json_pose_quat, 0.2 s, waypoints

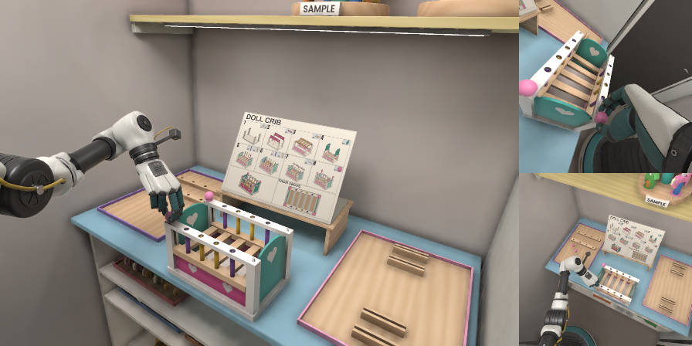R 531 -280 181, -1 0 -100, -51 -86 0, 19, tips 15 28 124, 24 63 126, 7 62 125, -10 43 56, -22 42 51. Base. Camera -99 -637 601, 90 19 -40, 22 -97 3
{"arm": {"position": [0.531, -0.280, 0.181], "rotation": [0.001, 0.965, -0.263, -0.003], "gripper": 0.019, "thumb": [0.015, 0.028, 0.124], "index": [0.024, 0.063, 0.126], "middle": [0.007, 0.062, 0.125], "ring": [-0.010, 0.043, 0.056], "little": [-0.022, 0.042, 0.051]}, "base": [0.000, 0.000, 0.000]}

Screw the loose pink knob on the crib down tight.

{"arm": {"position": [0.533, -0.279, 0.179], "rotation": [-0.003, 0.999, -0.038, 0.002], "gripper": 0.033, "thumb": [0.015, 0.022, 0.124], "index": [0.023, 0.072, 0.125], "middle": [0.006, 0.071, 0.125], "ring": [-0.010, 0.041, 0.060], "little": [-0.021, 0.041, 0.052]}}
